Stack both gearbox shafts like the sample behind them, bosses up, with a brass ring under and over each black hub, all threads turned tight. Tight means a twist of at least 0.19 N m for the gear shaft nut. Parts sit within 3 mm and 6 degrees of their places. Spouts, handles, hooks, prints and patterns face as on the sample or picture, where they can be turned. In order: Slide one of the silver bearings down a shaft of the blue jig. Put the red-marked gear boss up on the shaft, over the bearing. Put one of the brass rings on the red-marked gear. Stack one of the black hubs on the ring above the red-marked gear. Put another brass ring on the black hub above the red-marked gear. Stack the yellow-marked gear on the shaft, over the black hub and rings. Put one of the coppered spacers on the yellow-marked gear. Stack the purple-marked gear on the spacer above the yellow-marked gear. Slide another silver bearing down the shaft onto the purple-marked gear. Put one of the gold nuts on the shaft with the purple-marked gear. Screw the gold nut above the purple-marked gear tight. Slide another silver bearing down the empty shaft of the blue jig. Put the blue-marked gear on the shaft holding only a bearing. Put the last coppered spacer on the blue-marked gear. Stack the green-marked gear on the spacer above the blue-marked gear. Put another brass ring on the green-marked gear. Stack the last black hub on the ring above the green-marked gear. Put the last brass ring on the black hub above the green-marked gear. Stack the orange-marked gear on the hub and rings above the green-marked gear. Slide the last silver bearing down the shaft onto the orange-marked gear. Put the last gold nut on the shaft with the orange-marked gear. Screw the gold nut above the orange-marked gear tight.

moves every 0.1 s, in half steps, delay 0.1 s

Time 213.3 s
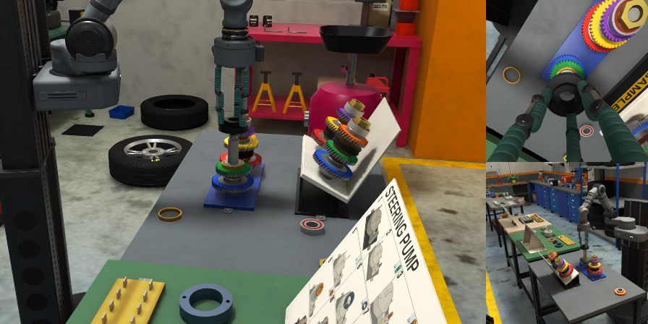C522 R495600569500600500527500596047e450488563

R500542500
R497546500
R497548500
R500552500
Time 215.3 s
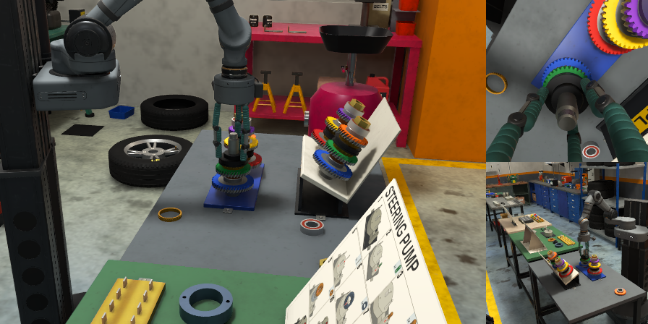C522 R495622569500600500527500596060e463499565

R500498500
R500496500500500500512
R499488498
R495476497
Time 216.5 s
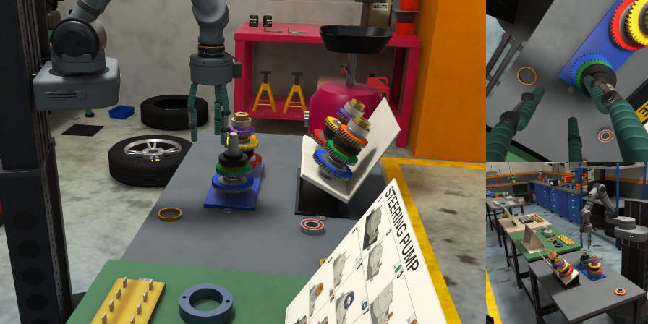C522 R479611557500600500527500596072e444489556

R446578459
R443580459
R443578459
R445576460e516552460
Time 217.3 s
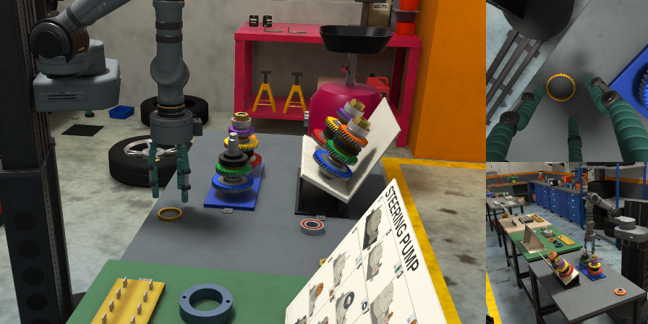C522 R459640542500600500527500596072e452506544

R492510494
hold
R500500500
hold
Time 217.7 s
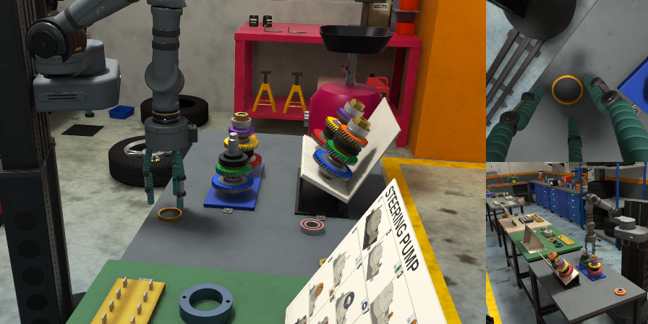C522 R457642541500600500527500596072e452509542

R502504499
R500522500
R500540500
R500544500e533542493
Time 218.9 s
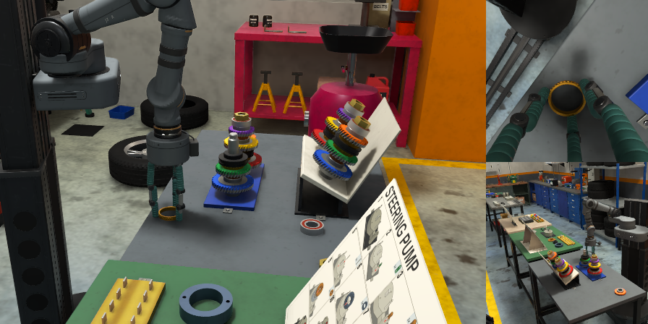C522 R457650541500600500527500596056e460518540

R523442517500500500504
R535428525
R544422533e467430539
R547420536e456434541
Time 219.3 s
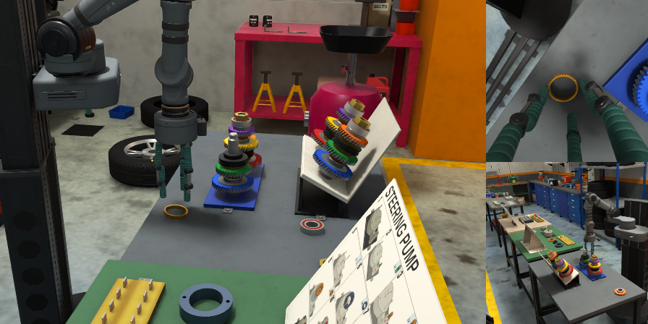C522 R463637545500600500527500596055e456506545

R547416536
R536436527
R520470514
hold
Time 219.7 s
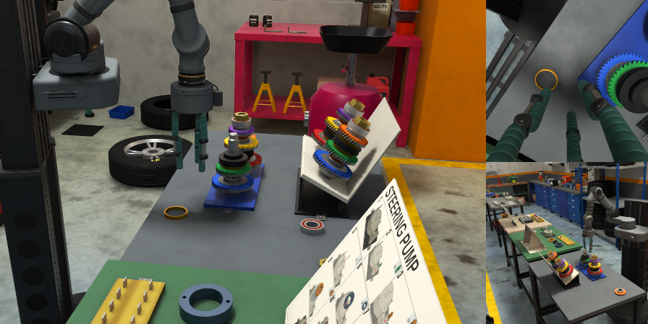C522 R472622552500600500527500596051e449494552

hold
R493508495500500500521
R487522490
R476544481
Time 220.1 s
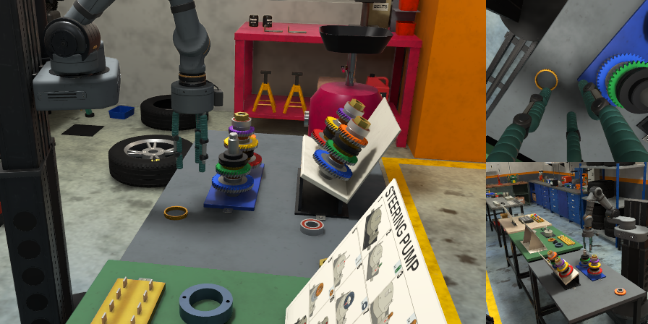C522 R471623551499600500527500596054e449494552

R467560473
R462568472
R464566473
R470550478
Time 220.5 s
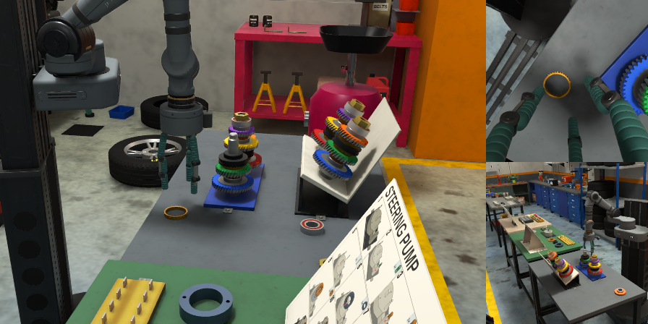C522 R464636546499600500527500596072e454503548

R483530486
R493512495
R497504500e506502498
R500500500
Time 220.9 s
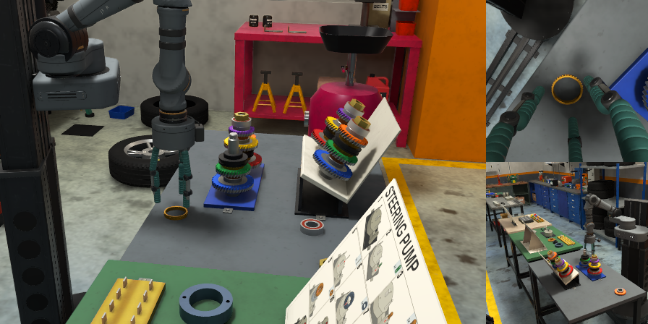C522 R461642543500600500527500596072e454509544

hold
hold
R500520500502500499500
R500540500
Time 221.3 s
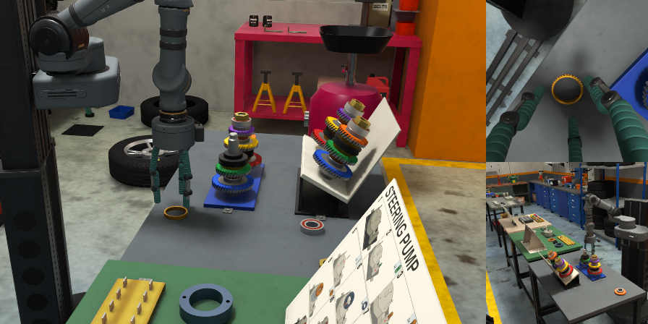C522 R460642543500600500527500596072e455509544

R500544500
R500536500500500500480
R500520500
R500508500
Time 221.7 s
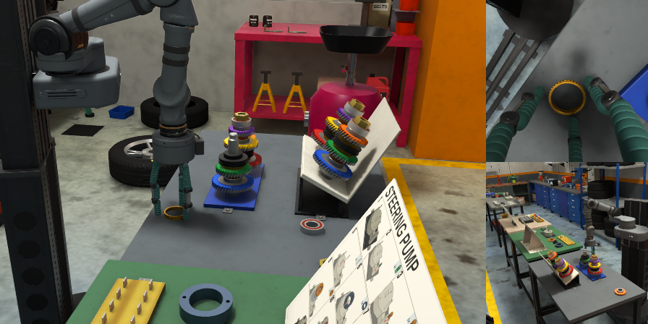C522 R460651543500600501527500596072e459517543

hold
R500498500
R501490502
R504480505
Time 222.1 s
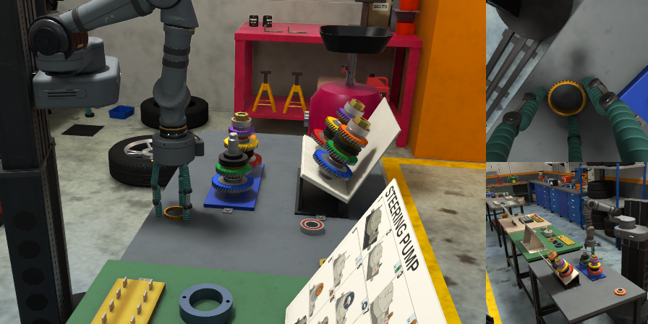C522 R461651543500600501527499596064e460518543

R512460511
R522442516
R531428521
R537424524500500500493e515424529
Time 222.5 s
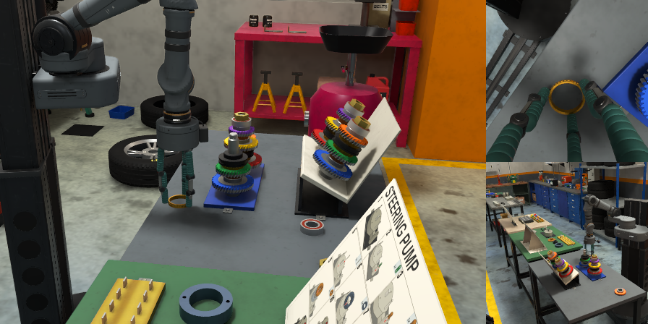C522 R464641546500600500527500596056e458510545

R532436522500500500504e527440525
R525454520e521454524
R522460513498500501500e511464522
R516462513e488470523
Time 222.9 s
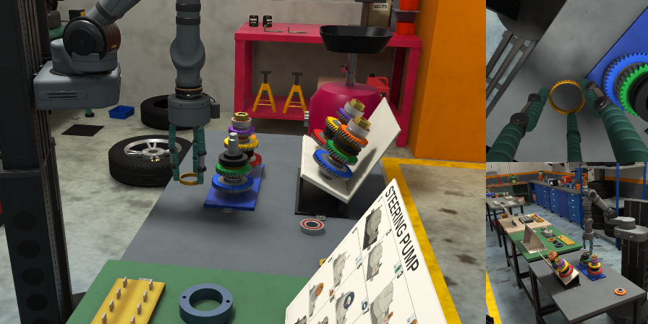C522 R470629550500600500527500596056e462497550

R523452517e461468525
R534434524e445462529
R540422531e441464530
R544418533
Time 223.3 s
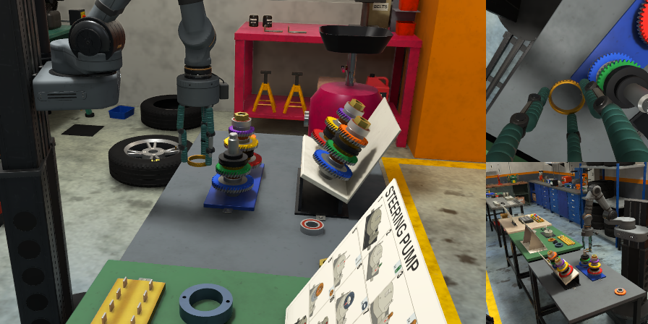C522 R476616554500600500527500596056e455489556

R546426535
R553438537
R558454540
R558474540
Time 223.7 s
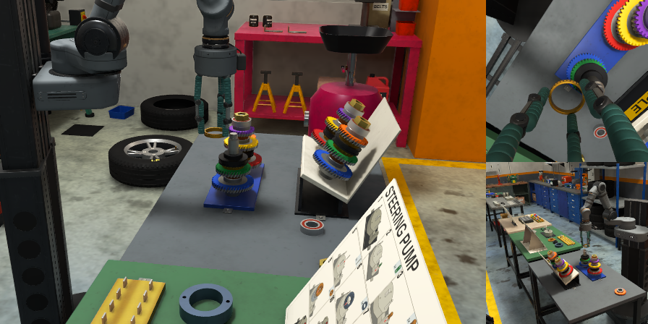C522 R488600563500600500527500596056e448483563

R548490535
R534498524
R519500513
R507500505
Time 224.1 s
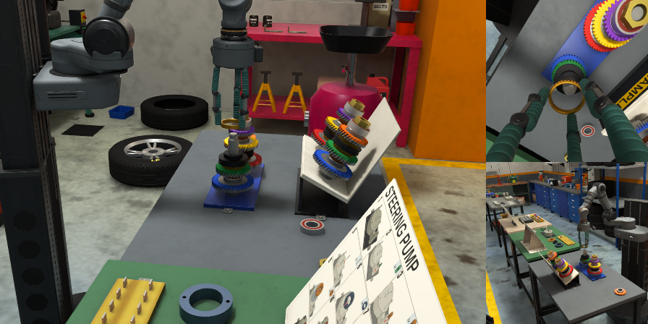C522 R495599569499600500527500596056e452485567

hold
hold
R500516500
R502534499
R503556500
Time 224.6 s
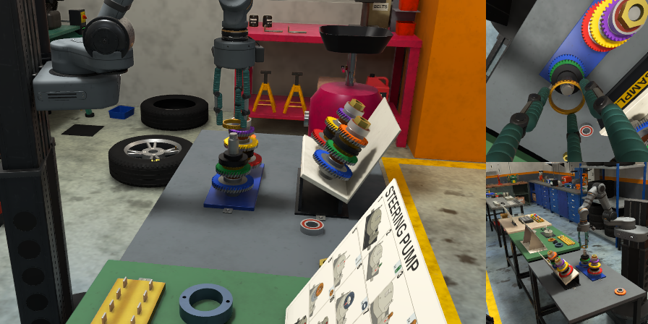C522 R495600569500600500527500596056e454485567

R500572500
R498572501
R500560500
R500540500
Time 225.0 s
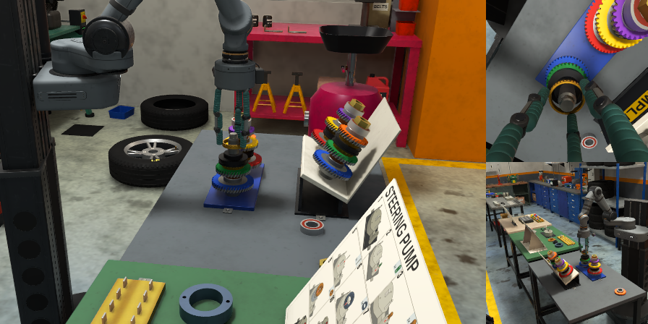C522 R496614569499600500527500596056e463491567

R500524500500500500513
R500510500
hold
hold
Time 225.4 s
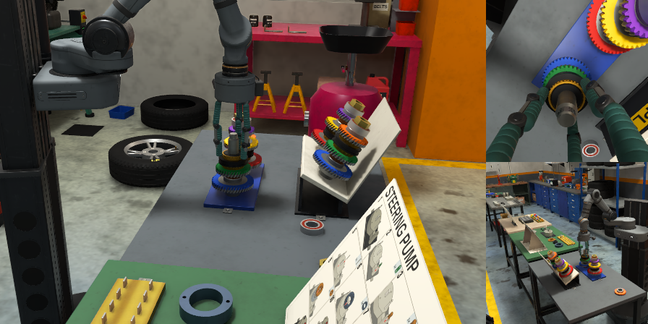C522 R496621569500600500527500596067e468495567

hold
R500492503
R501480510
R501464528
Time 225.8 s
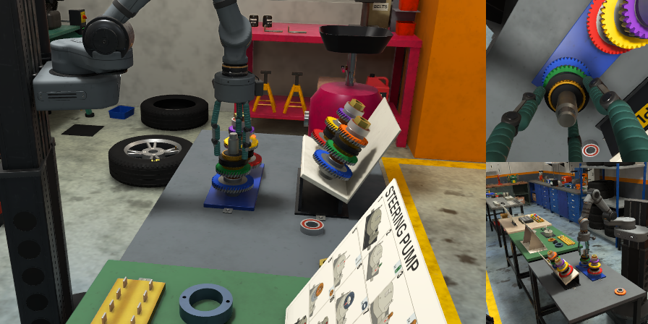C522 R496620569500600500527500596069e467494568

R502452546
R505444564
R507442579
R509450590
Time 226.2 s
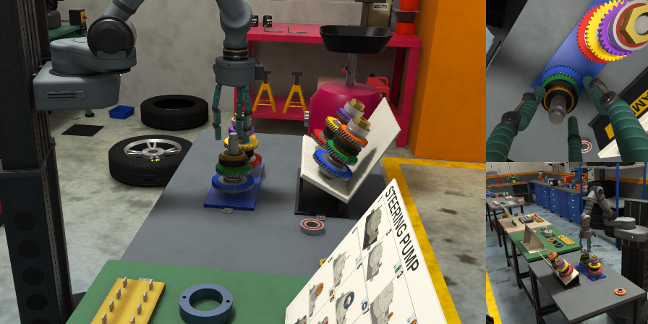C522 R496609580500600500527500596069e460487576

R506464595
R507478600
R507490603
R508500604
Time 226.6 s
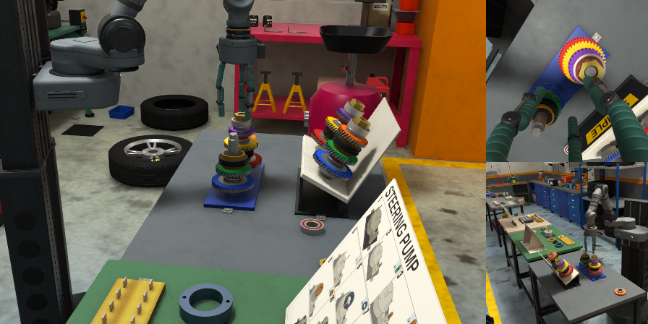C522 R498602598500600499527501596069e459486584

R508506607e517516559
R508514604
R507524597502500499495
R508536596
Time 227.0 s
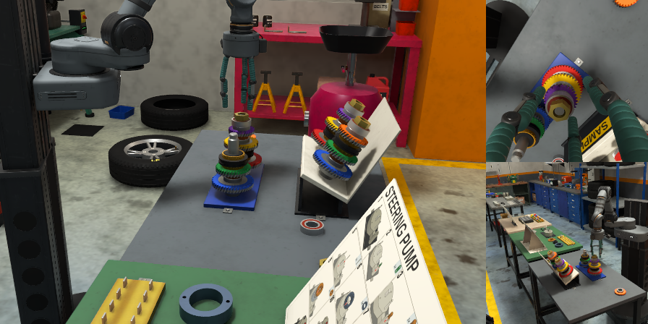C522 R499603620499600499527501596069e463489598

R507548594
R507554591
R509554590
R507554591
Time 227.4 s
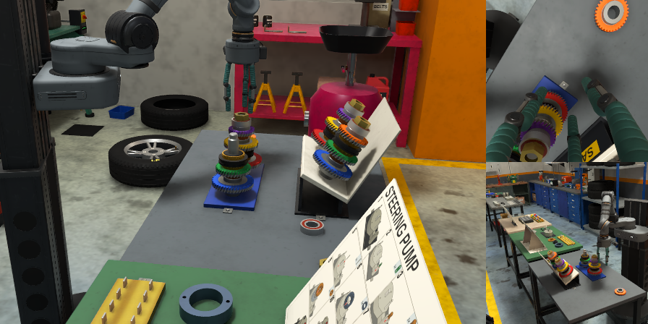C522 R500612641500600499527501596064e469496615

R506554590
R507556591
R507556591
R509554590
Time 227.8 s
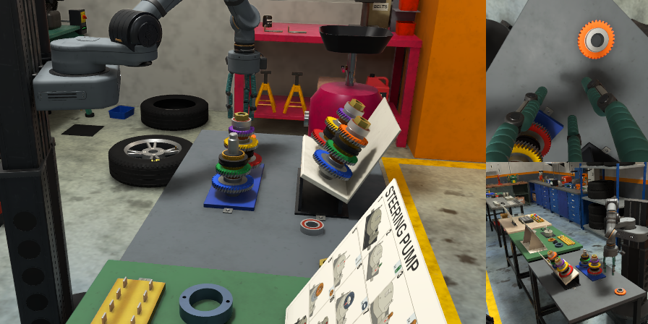C522 R502624660499600499527501596064e474508631

R508554588
R507548581
R506542569
R506530547
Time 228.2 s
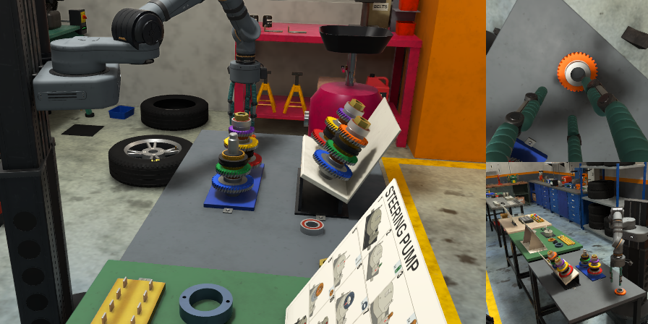C522 R503637681499600499527501596064e476524650

R504518529
R503506513
hold
hold
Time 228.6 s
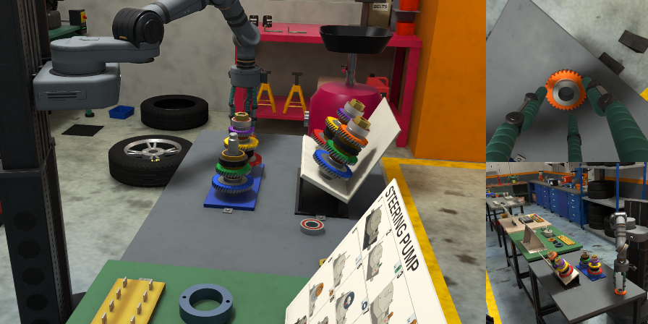C522 R504640686500600499527501596064e476527653

hold
R499518496
R499534493
R499538493
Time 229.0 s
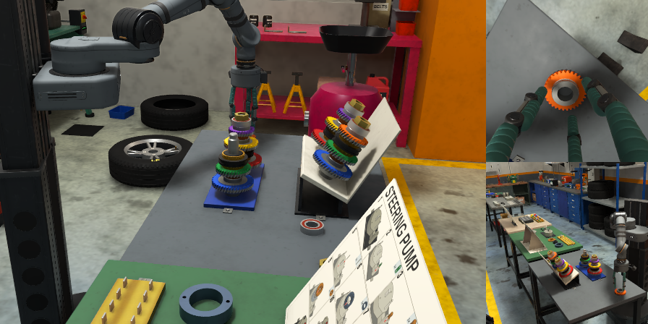C522 R504641686500600500527500596064e476528652

R502530496500500500476
R502518499
hold
hold
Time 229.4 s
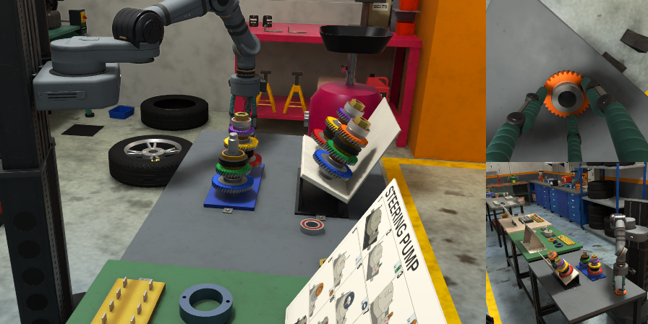C522 R504648685500600499527501596059e478532653

hold
R500500500
R500498500
R499490496
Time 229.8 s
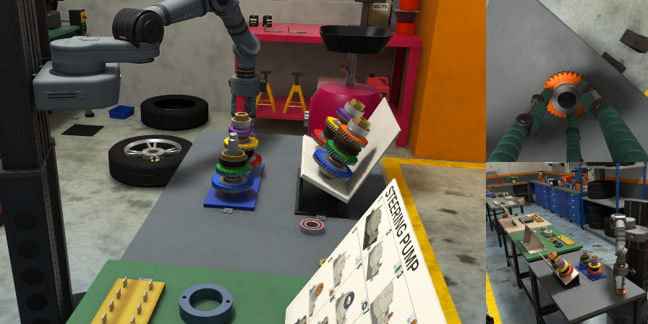C522 R504648685500600499527501596048e478532653

R499480490500500500490
R499460474
R498444457
R496430437
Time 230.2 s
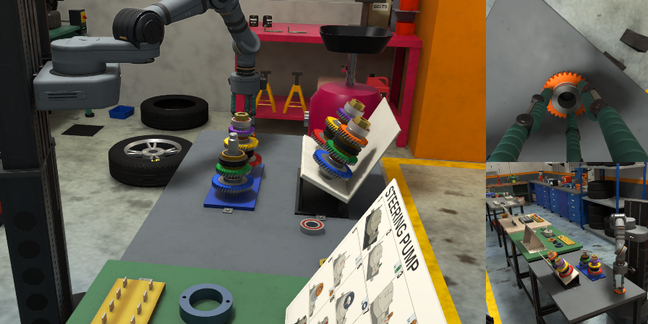C522 R504644683500600499527501596048e477528651

R493428424
R492430417
R493432416
R493432416
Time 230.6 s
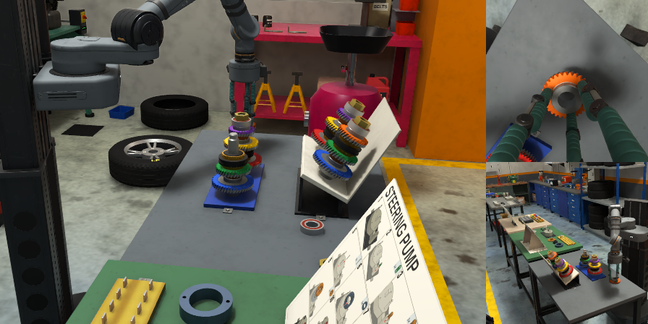C522 R503630668501600500527500596048e475513638

R493434416
R492432414
R492432414
R493432416
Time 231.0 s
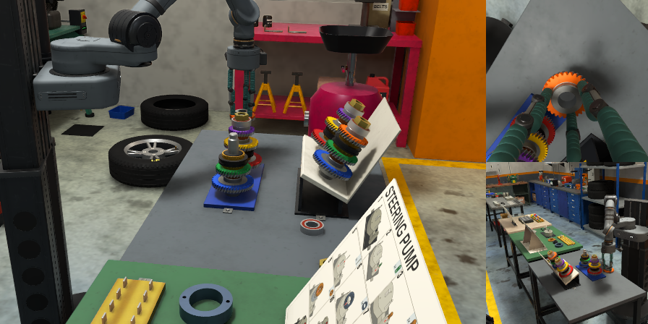C522 R501616650500600500527500596048e471500622

R494432413e468460420
R494436413
R494442410
R493456406
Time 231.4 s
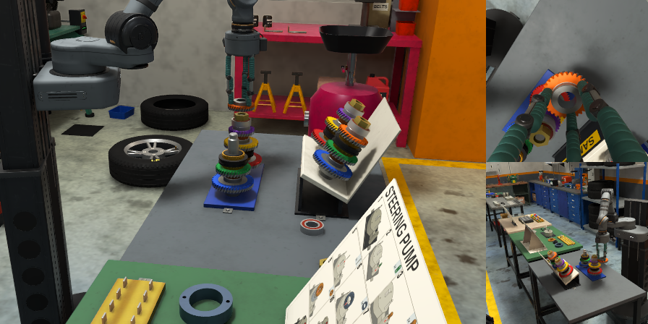C522 R500603632500600500527500596048e464490605

R493470403
R493482397
R492492396
R492496396
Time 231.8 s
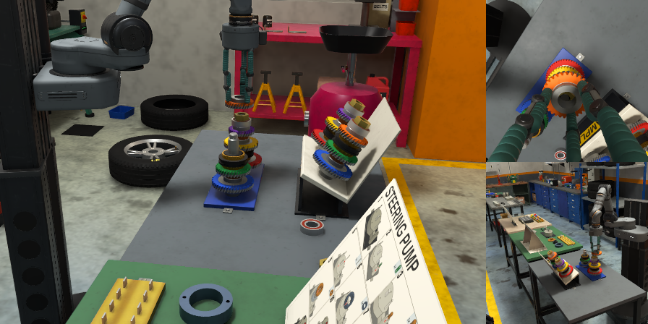C522 R499596611500600500527500596048e457485590

R491498394
R491496394
R492496396
R493496406
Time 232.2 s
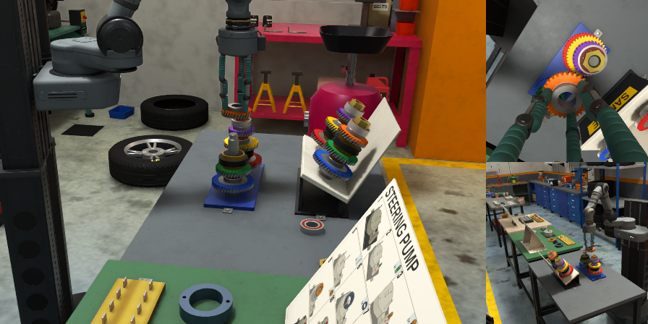C522 R497596588500600500527500596048e453484577

R495496420
R496496443
R497496466
R498496486
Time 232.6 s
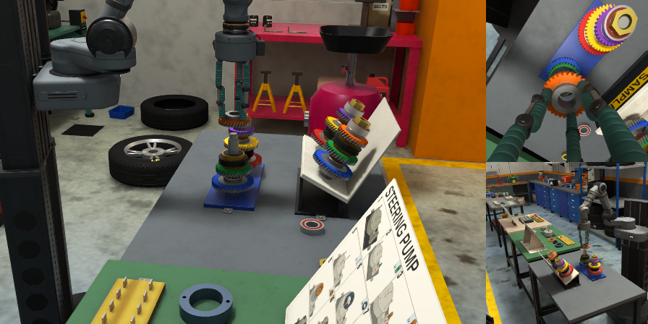C522 R496596571500600500527500596048e451484568

R500496497500500500500
hold
hold
R498514501
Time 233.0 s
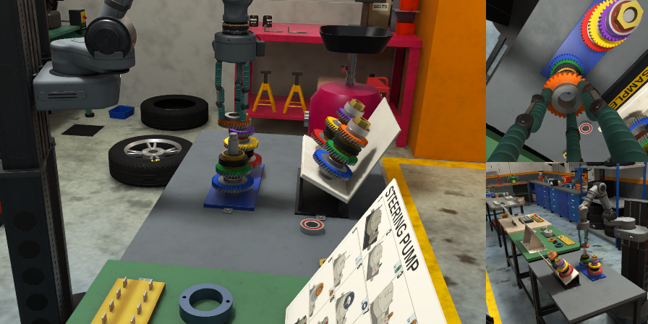C522 R496596569500600500527500596048e451484567

R498530501
R498540501
R500542500
R498550501
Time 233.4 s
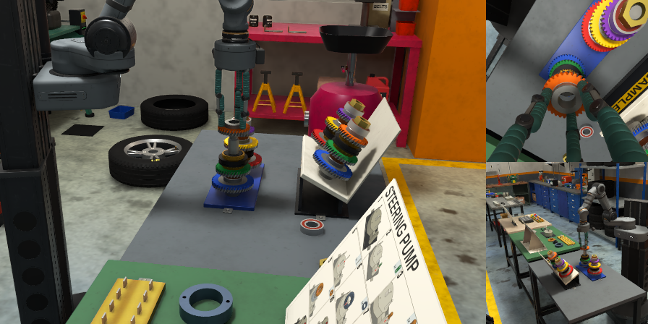C522 R496602569500600500527500596048e455485567

R500554500
R500544500
R499532498500500500513
R500516500
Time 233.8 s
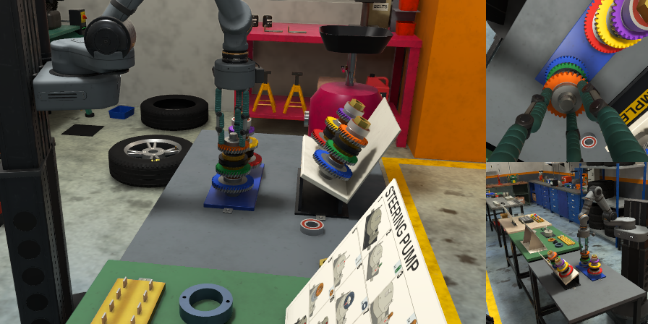C522 R496614569500600500527500596049e464491567

hold
R500502500
hold
hold
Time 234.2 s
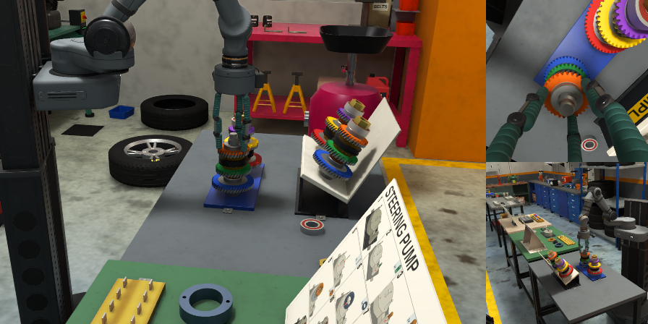C522 R496615569500600500527500596061e465491567

hold
R500490500500500500509
R505480496
R517472486500498500500
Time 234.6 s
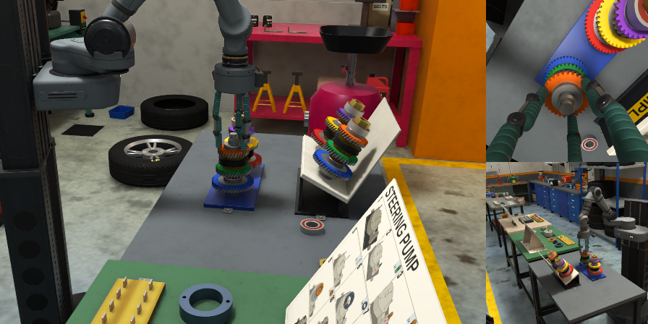C522 R496614569500600500527500596063e464491567

R530470474500496500500
R550480457500494500500
R562494444500494500500
R571508436500494500500
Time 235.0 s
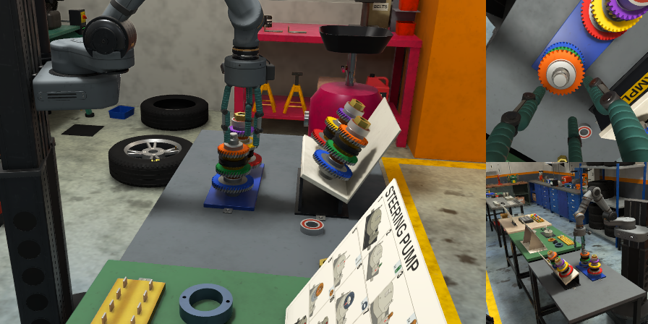C522 R504609562500600500524500597070e464491564

R576516435500492500500
R577520433499492498500
R577522433499492498500
R576524435499492498500
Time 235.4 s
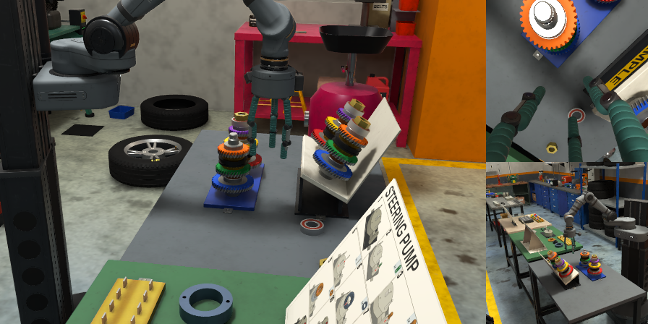C522 R520612548499600501519500598070e474500557

R576526435497492497500
R570536440497494497500
R561548448499494498500
R550566457499494498500
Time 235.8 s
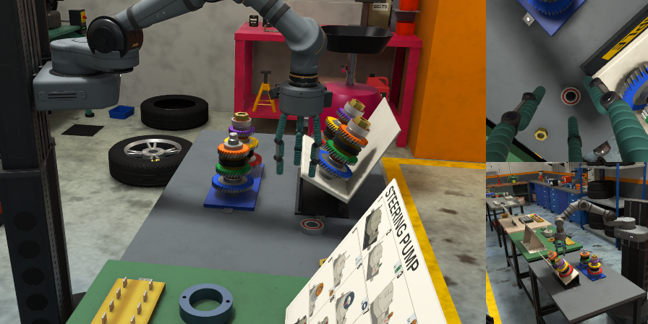C522 R535619535498600501514500599070e485515550

R541580468
R529582478499498496500
R521576485499498496500
R515554490497498497500
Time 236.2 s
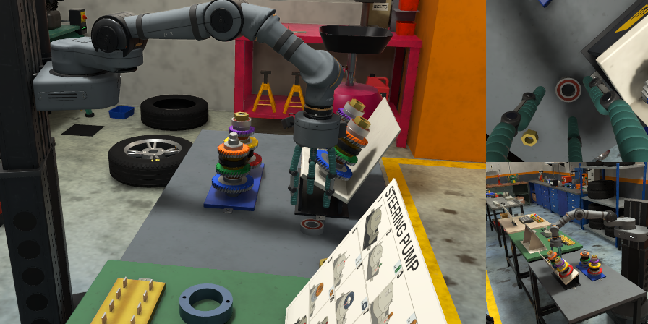C522 R542635528499600501511499599070e492535546

R510534494
R506516498
hold
hold
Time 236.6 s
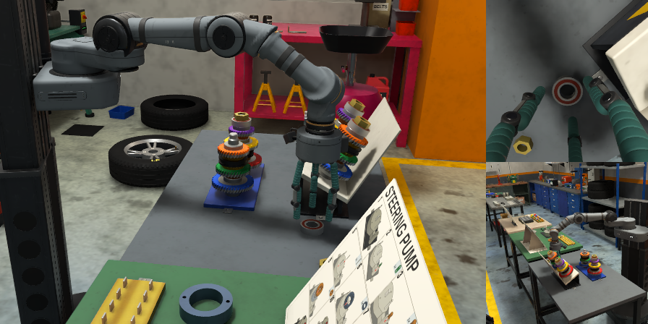C522 R544642527499600500510500599070e494544546

hold
R500514500
R502528499
R503534500
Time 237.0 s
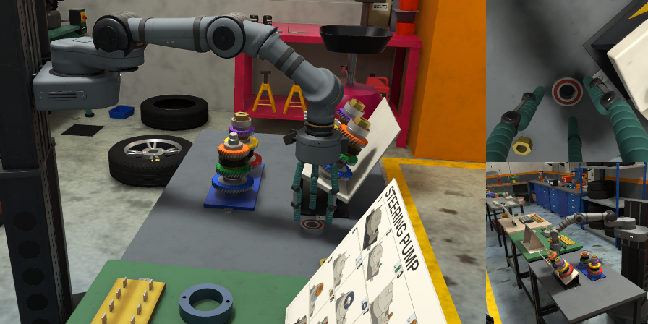C522 R544644527500600500510500599070e494544546

R503532500
R500526500
R500520500500500500476
R500514500
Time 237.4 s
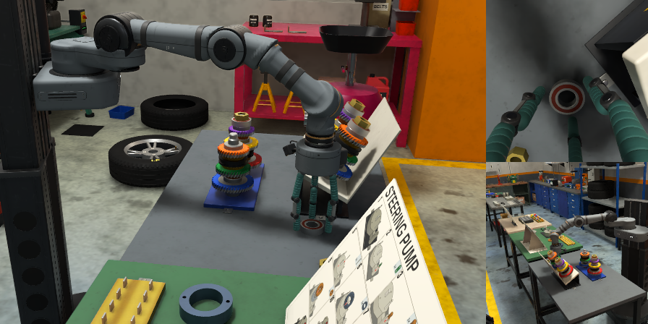C522 R544650527500600500510500599070e494551546

hold
hold
R500498500
R498488501
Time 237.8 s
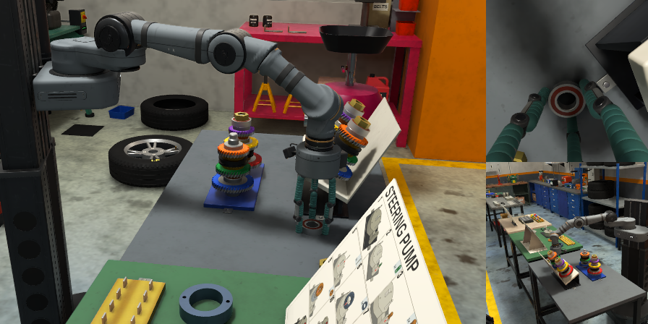C522 R544651527499600500510500599055e494553547

R497474503
R494450505
R489426509e485422497
R483408514
